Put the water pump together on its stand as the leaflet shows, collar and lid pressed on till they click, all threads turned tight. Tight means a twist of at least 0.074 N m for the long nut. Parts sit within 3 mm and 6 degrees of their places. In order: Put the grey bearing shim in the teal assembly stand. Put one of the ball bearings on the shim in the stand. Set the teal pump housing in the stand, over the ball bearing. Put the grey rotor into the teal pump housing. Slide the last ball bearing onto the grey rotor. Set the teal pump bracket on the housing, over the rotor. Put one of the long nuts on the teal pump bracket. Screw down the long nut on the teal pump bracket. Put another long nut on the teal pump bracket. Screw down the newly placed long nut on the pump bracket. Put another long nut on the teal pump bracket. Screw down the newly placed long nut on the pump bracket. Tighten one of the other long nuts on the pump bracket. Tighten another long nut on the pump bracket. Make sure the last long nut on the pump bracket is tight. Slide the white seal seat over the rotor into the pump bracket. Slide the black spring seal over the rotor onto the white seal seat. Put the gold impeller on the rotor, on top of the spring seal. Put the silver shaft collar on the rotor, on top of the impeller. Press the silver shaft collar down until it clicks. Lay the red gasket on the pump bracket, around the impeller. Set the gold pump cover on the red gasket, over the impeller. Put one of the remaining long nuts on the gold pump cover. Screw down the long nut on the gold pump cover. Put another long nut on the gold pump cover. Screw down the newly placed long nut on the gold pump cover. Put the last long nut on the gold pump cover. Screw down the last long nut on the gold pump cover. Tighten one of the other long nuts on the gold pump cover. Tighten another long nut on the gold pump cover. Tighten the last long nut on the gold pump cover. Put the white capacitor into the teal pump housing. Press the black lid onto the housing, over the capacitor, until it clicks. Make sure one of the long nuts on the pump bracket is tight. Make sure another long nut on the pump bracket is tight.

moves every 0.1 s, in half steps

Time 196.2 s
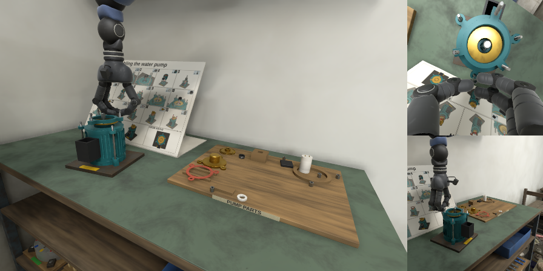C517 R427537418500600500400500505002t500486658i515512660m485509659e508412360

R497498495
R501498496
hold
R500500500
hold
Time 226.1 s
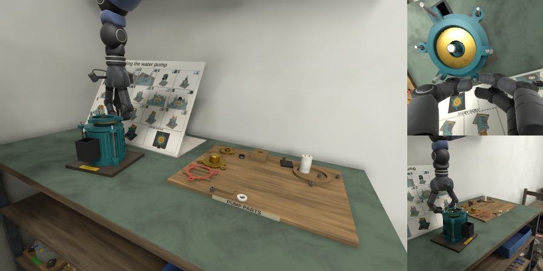C517 R429541417500600500432500573006t500484658i515515660m485510658e510416358

Rt500500501m500504502
hold
R497496497m500502501
R495494494
hold
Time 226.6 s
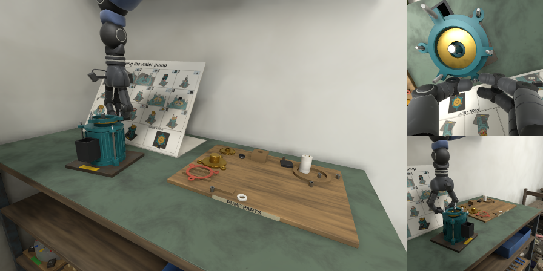C517 R429540417500600500432500573009t500484659i515515660m485515660e510416358

hold
hold
hold
R496498499500458500500
R494498500500418500500e489474509
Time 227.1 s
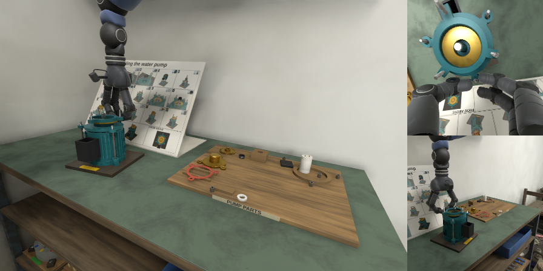C517 R429541417499600500418500557009t500484659i515515660m485515660e510416358

R493496502500402500500
R491494502500402500500t500501500i500499500m500499500
R494498500500428500500t500505500i500495500m500495500
R496500499500468500500t500505500
Rt500505500i500495500m500495500
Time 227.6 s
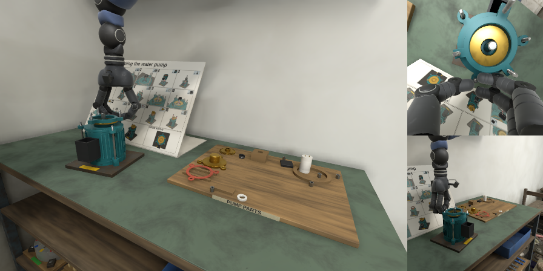C517 R428541418500600500400500500002t500487659i515513661m485511660e507410361

R499500498500502500500t500500499i500499499m500498500
R499500498500530500500t500503497i500496497m500498498e500510500
R501500496501568498500t500505496i500493496m500497497
R504500495501592498500t500507495m500496497
R502498492502600501500t500508495i500492496e514536489
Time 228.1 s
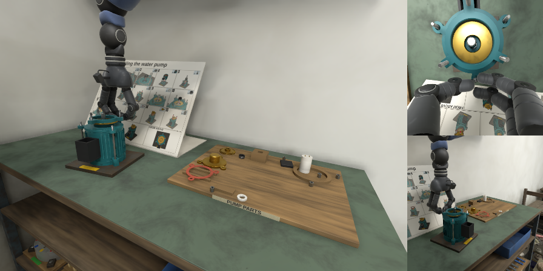C517 R429541418500600500413500550000t500488658i515513660m485506657e509413359

R500498492500588500500t500505497i500495498e511528491
R496498493500550500500t500501500i500499500m500501501e509518492
R493496494t500498501i500501500m500503501
R493494494500500500500t500496501i500503500m500505501
R493494494500486500500t500496500
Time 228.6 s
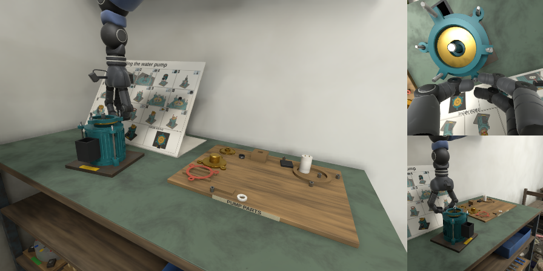C517 R429541417500600500432500573003t500486659i515515660m485509658e510416358

R492496498500450500500t500497500m500503500
R493498502500418500500i500500499m500503501e489478509
R493498502500404500500i500499500m500504501
R491496502500402500500t500503500i500497500m500500502e484470512
R494498498500434500500t500505500i500495500m500497501
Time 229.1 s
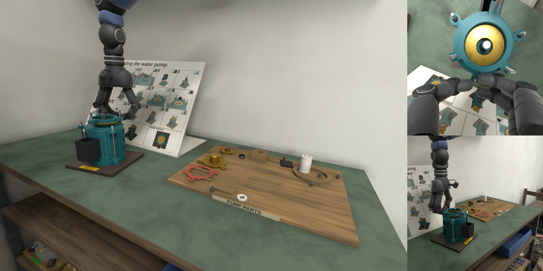C517 R428541418500600500400500505005t500486659i515514660m485512660e507410360

R496498499t500505500i500495500m500496501
R499500498t500501500i500499500m500495500
R499500498500504500500t500502498i500498498m500499499
R499500498500536500500t500505496i500495497m500498498
R501500498500574500500t500507495i500493496m500497497
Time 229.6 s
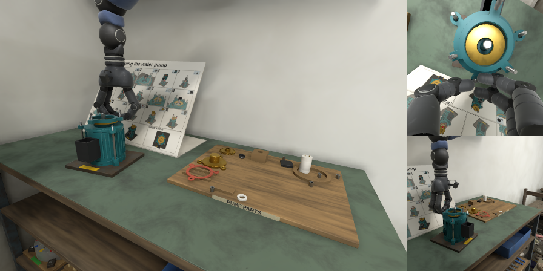C517 R428541417500600500402500519001t500487658i515513660m485508659e508410360

R503498497500594500500t500508495i500492496e514532489
R504498495500600500500
R501498496501582498500t500504498i500496498
R499498498501542498500t500500499i500499500m500501501
Rt500498500i500501500m500503501
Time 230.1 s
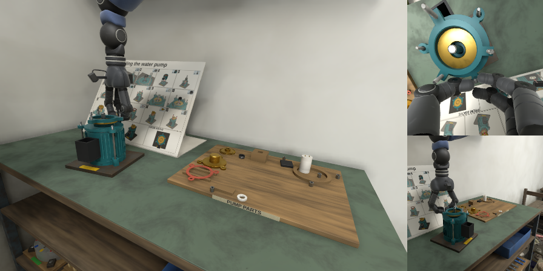C517 R429541417500600500433500574000t500487658i515513660m485506657e510417358

R496496499500498500500t500497500i500503500m500504501
R496494499500478500500t500497500m500504500e497490503
R494494500500442500500
R491496502500414500500i500499500m500504501e486474511
R493496502500402500500m500504502e486470511
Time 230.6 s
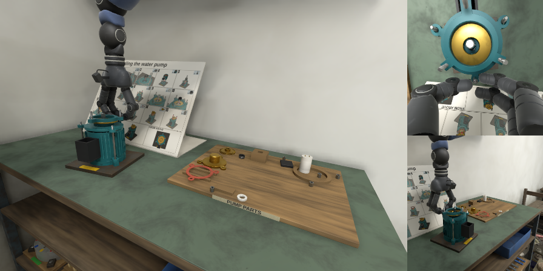C517 R428540417500600500406500535007t500484658i515516660m485511658e509413359

R494496500500408500500t500505500i500495499m500498502
R494500498500444500500i500495500
R496498499t500505501i500495500m500496501
R499500498t500500499i500499499m500500499
R499500498500506500500t500503497i500496497m500498498
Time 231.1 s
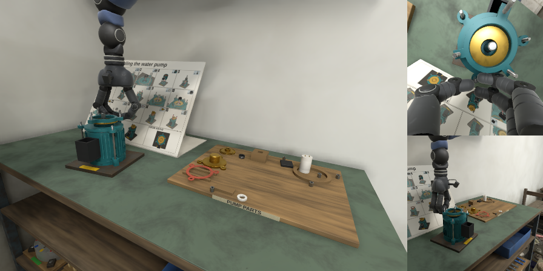C517 R428541417500600500400500502002t500487658i515513661m485509659e507410361

R499502498500526500500t500506495i500494495m500496497
R501500498500548500500t500507496i500493496e506514495
R501498498500556500500m500496498
R501498498501554498500t500505498i500494498m500499500
R499498498500534500500t500502499i500498499m500501500
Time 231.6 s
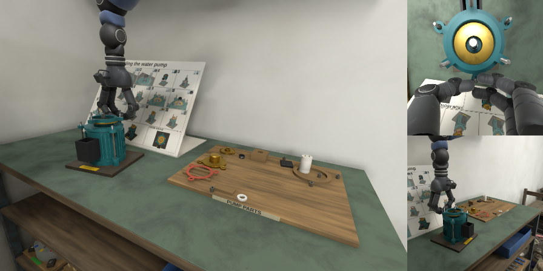C517 R429541417500600500409500542000t500488658i515513660m485505657e509413360

Rt500499500i500501500m500503501
R497496497500500500500t500497500i500502500m500504501
Ri500503500
R496494499501498498500m500502500
Ri500499500m500504501
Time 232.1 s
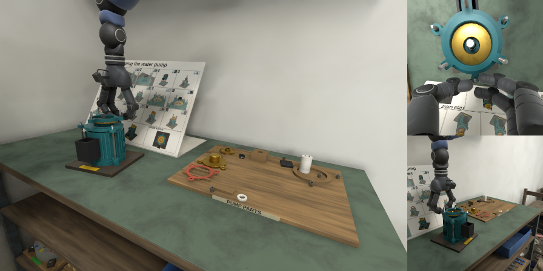C517 R428540417500600500410500543005t500485658i515516660m485509658e509413359

Rt500499500i500499500m500505501
R499498498
R499498498500496500500t500499501m500503501
R498498499500476500500m500502501
R496498499500454500500
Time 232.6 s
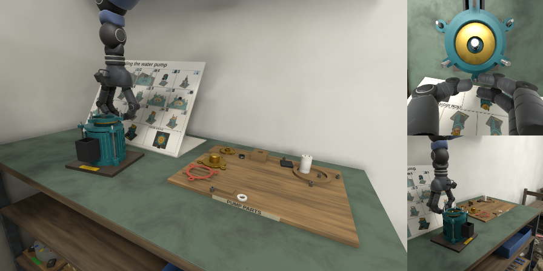C517 R429541418500600500405500531008t500484659i515515660m485514660e508413360

R494498498500444500500e492484506
R494498498500446500500t500505500i500496500m500496500
R496498499500468500500i500495500
R496500499t500505500i500500501m500495500
Rt500499500i500501500m500495501
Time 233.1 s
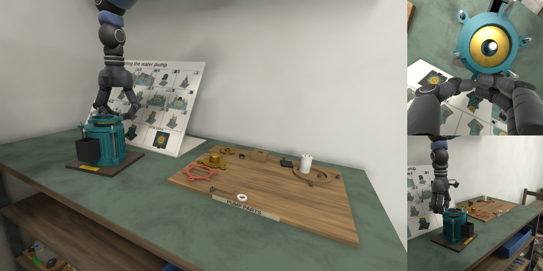C517 R428541417500600499400500501002t500487659i515514661m485510660e507410361

R498500499502508501500t500501499i500498499m500500499
R501500498502544501500t500504497i500494497m500499498
R503498497500580500500t500507496i500492496m500497497e514526489
R506498495500596500500t500508496i500492496m500496498
R503498497500598500500t500507496
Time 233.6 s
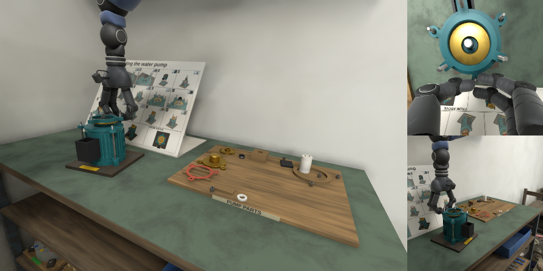C517 R429541417499600500417500556000t500488658i515514661m485506657e510414359

R501498496500572500500t500503498i500496498m500499500e509524492
R499498498500532500500t500499500i500499500m500503501
Rt500498500i500501500m500504501
R496494499501498498500t500496500i500503500m500505501
R496494499501472498500
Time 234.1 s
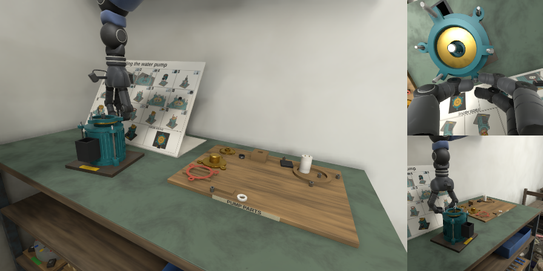C517 R429541417500600500431500572005t500485658i515516661m485510658e511417358

R494496500500434500500m500503500
R492498500500410500500i500499500m500504501e489474509
R492496500500402500500i500499499e483468514
R492496500500412500500t500505500i500494499m500497501e486474511
R494500498500450500500m500496501
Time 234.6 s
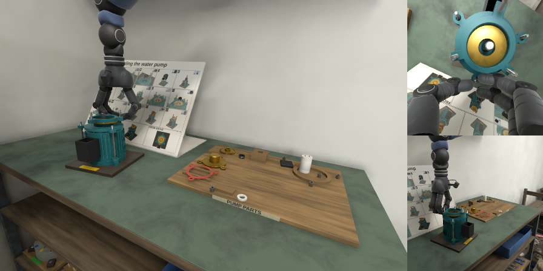C517 R428541417500600500400500503004t500486658i515514660m485512660e508410360

R498500499i500495500
R498500499500502500500t500499500i500499499
R498500499500516500500t500502498i500496498m500499499
R501500498500552500500t500506496i500494496m500497497
R503498497500584500500t500507496i500493496m500496497e514530489
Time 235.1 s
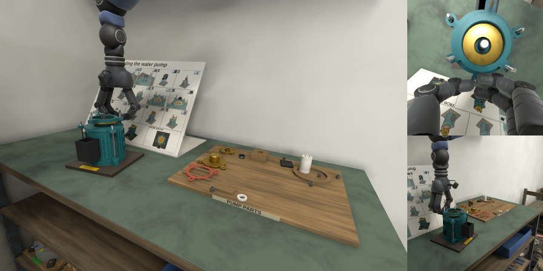C517 R429541417499600500404500526000t500488658i515513660m485508658e508412360

R505498497500596500500t500507496m500496498
R504498495500596500500t500506497m500498499
R501498496501566498500t500502499i500497499m500501500
Rt500499500i500499500m500503501e498506501
R494496498500502500500t500497500i500501500m500504501
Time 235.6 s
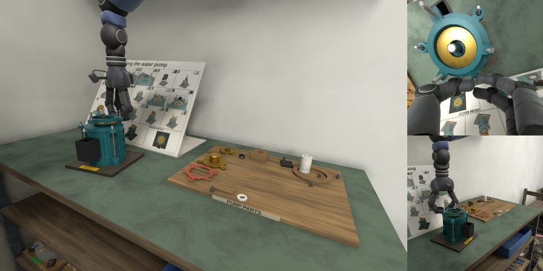C517 R430541417500600500433500574001t500487658i515514661m485507657e511417358

R494494498500494500500t500497500i500503500m500504501
R496494499500466500500t500498500
R496496501500428500500i500501500
R494498500500406500500i500499500m500503501e489472509
R492498500500400500500t500499500m500504501
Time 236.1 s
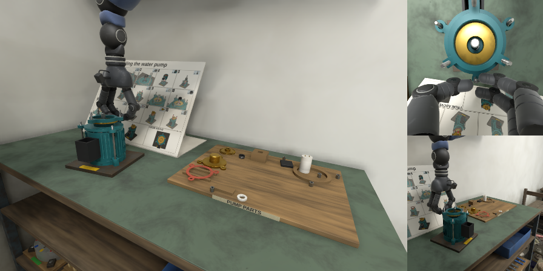C517 R429541417500600500404500528006t500485658i515516660m485512659e509413359

R492496500500420500500t500505501i500494500m500497502
R496498501500460500500t500505501m500497502
R498500499t500501501i500498500m500496501
R499500498500502500500t500501499i500497498m500500499
R499500498500522500500t500504497i500495497m500498498
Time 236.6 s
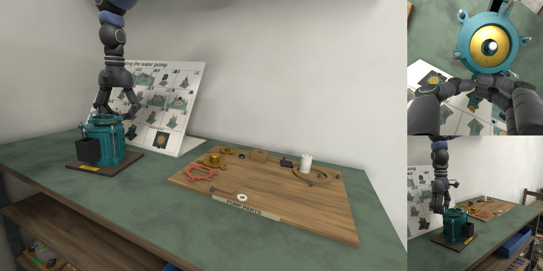C517 R428541417499600500400499503001t500487659i515513661m485509660e508410360

R502500499501560498500t500507496i500492496m500496497e506520495
R503498497501588498500t500508495i500492496m500495497
R504498495500598500500i500491496m500496498e511530491
R502498494500592500500t500506497i500493497
R499498496500556500500t500502499i500497499m500501501
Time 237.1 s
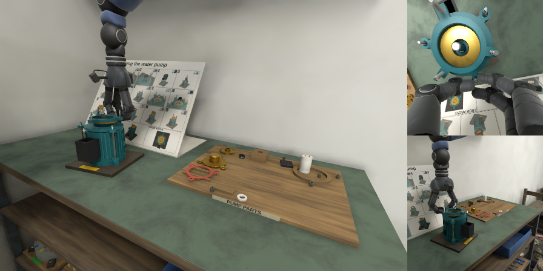C517 R430541417500600500430500572000t500488658i515514661m485504657e510416358

Rt500499500i500501500m500503501
R496496499t500497500i500502500m500505501
Rt500496500i500503500m500505501
hold
Ri500500499m500504500
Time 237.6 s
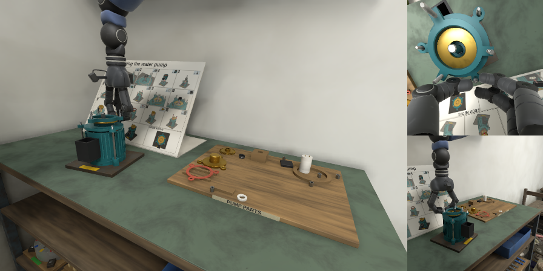C517 R429541417500600500432500574006t500484658i515516661m485510658e511417358

R499496498t500499500m500504501
hold
Rm500502501
hold
hold
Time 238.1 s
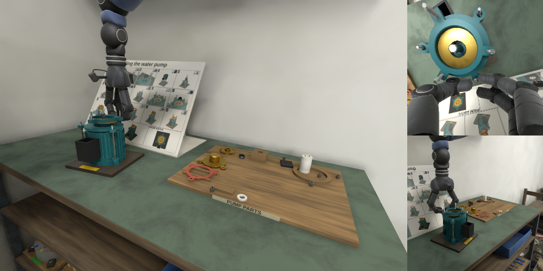C517 R430541417500600500432500574008t500484658i515516660m485514659e511417358

Rm500501501
R496496499500492500500
R494496500500458500500
R491496503500422500500e486478511
R491496503500404500500e486468511
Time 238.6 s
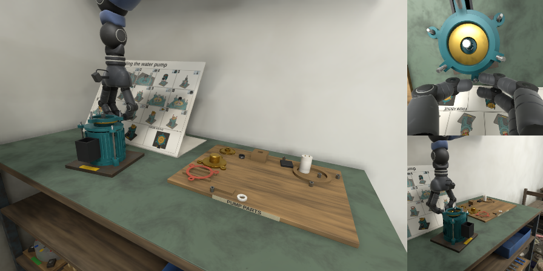C517 R429541417500600499409500541009t500484658i515516660m485514660e509415359

R491496502502402501500t500501500i500499500m500499500e483468514
R494498498500428500500t500505501i500495500m500495500
R496498499t500505500i500495500
Rt500504500i500495500m500495500
Rt500500499i500499499m500500499
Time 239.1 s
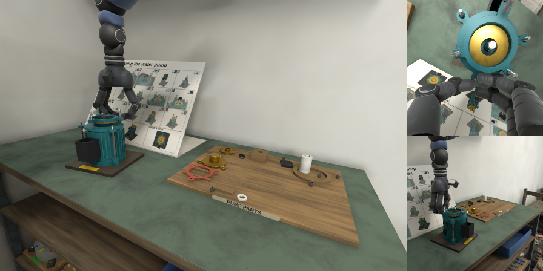C517 R428541418499600499400499501001t500487659i515513661m485509660e507409361

R499500498501528498500t500503497i500496497m500498498
R501500496501568498500t500506496i500494496m500496498
R504498495502592501500m500497498e516534488
R504498493502598501500t500507496i500494497m500497498
R502498492500588500500t500504497i500496498m500499499
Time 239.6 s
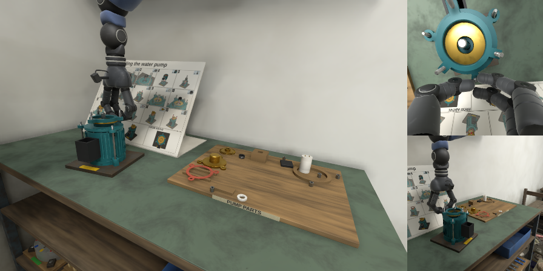C517 R429541418500600500423500564000t500488658i515513660m485506657e510415359

R497498495500550500500t500500499i500499500m500501501
Rt500498500i500501500m500503501
R493494496t500496501i500502500m500504501
R493494496500486500500i500503500m500504501
R494494500500450500500i500502500e491480508
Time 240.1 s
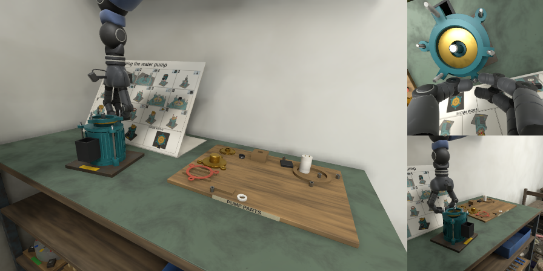C517 R429541417500600500426500567006t500484659i515515660m485510659e511417358

R493496502500418500500t500499500i500501500
R493496502500404500500m500503500
R494498500500402500500t500503500i500497500m500499502e486474511
R496500499500434500500t500506500i500495500m500497501
Ri500495500m500496501
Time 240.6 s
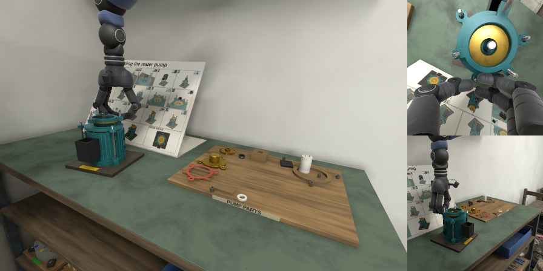C517 R428541418500600500400500501001t500487659i515513661m485510660e507410360

R497500497t500499500i500498500m500496500
R497500497500504500500t500502498i500497498m500499499
R499500498500522500500t500505496i500495496m500497497
R501498498501544498500t500508495i500493496m500496497
R501496498501556498500e503518497
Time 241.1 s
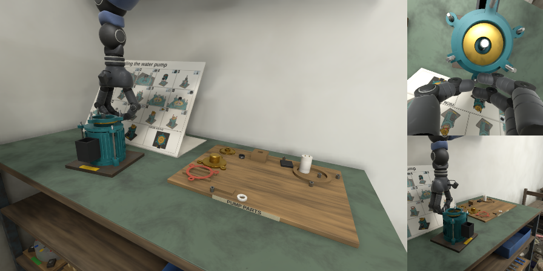C517 R428541418500600500403500523000t500487658i515513660m485505658e508412360

R501496498500556500500t500507496i500493497
R499498498500538500500t500503498i500497498m500501500
Rt500499500i500500499m500502501
R496496499500500500500t500497500i500502500m500504501
R496494499t500496500i500503500m500505501
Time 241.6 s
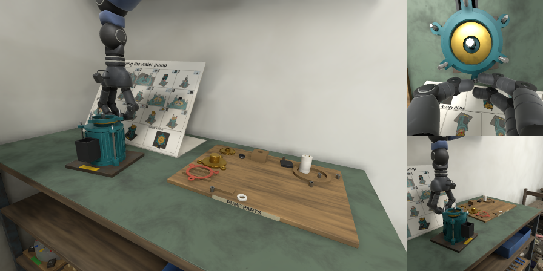C517 R429541418500600500410500543002t500486658i515514660m485507658e509414359

Ri500503500m500504500
R497496497t500499500i500501500m500505500
Ri500499500m500505501
hold
R498496499500498500500m500503501
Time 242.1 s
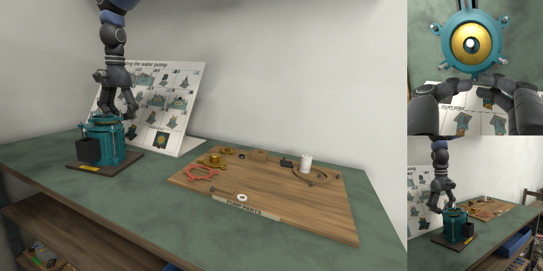C517 R429541417500600500410500543008t500484658i515515660m485513659e509414359

R498496499500480500500m500502501
R496496501500456500500e494484505
R494496500500444500500
R494498498500444500500t500503500i500497500m500498501
R496498499500464500500t500505501i500495500m500496501
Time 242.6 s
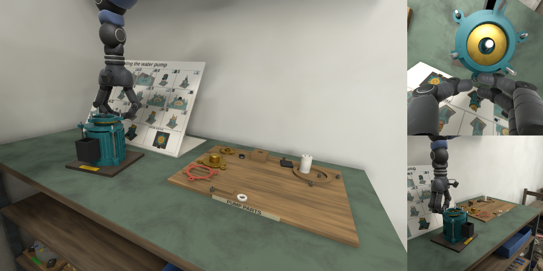C517 R428540418499600500400499503006t500485658i515514660m485514660e508410360

R497502497t500505500i500495500m500495500
Rt500504500i500500499m500495500
R499500498500504500500t500501499i500498499m500499499
R501500498500536500500t500503497i500495497m500498498
R501498496501574498500t500506495i500492496m500496497e511524491
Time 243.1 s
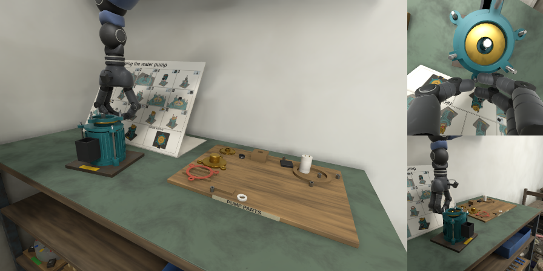C517 R428541418499600499402500519001t500488659i515513660m485509659e508412360

R504498495501594498500t500508495i500491496
R504498495500600500500m500496498e514534487
R502498494500582500500t500504498i500495498m500499500
R497498495500540500500t500499500i500499500m500502501
Rt500497500i500502500m500504501
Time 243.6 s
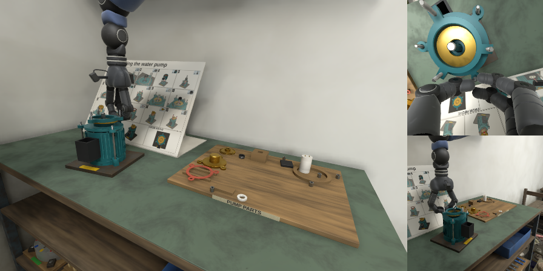C517 R430541418499600500433500574000t500488658i515513661m485506658e511418358

R495496496t500496500i500503500m500505501
R495494496501480498500t500497500i500503500m500504500
R494494500502442499500t500498500m500503500e491482508
R491496502500412500500i500500499m500504501
R491498502500402500500e483470514
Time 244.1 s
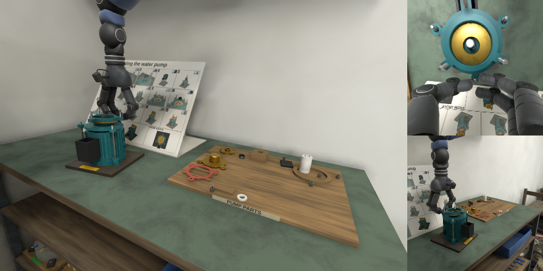C517 R428541417500600500406500535007t500484658i515516660m485512659e509414359

R491498502500408500500t500505500i500495500m500498502e484470512
R494498498500442500500
R498498499t500505500i500495500m500496500
Rt500500499i500499500m500500499
R499500498500510500500t500502498i500497498m500499499
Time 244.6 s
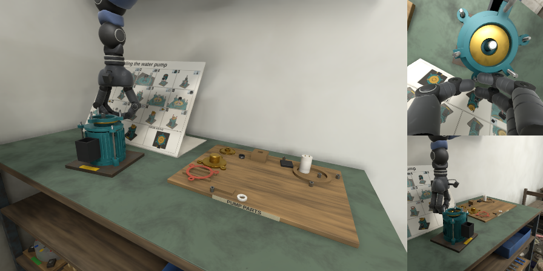C517 R428541418500600500400500502001t500487659i515513661m485510659e507410361

R501500496500544500500t500505496i500494496m500496498
R503498497500580500500t500508496i500493496m500495497
R504498495500596500500e514532489
R504498495500598500500i500492496m500497499
R499498496500574500500t500503498i500496498m500500501
